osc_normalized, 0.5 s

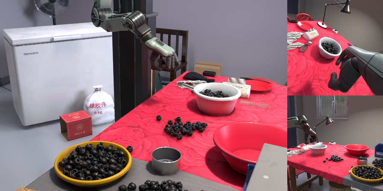R 113 370 171, -7 0 -100, -26 96 2, 18, tips 23 31 129, 23 82 130, 8 53 89, -13 48 80. Camera 1310 1167 619, -74 -57 -36, -61 79 0

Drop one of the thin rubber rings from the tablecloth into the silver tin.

[0.000, 0.001, -0.319, 0.000, 0.000, 0.000, 0.69, 0.000, 0.000, 0.000, 0.000, 0.000, 0.000, 0.000, 0.000, 0.000, 0.000, 0.000, 0.000]
